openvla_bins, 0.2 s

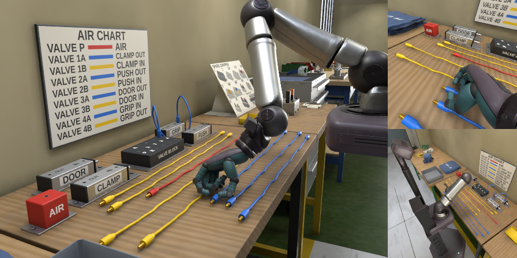R 46 167 823, -17 96 -23, -92 -7 39, 11, tips 19 28 107, 18 65 107, 6 43 74, -10 40 66, -22 39 60. Base. Camera 366, -2 -97 -24

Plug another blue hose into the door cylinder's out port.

126 128 128 128 128 128 33 127 128 128 128 128 128 128 128 128 128 128 128 128 128 128 128 128 128
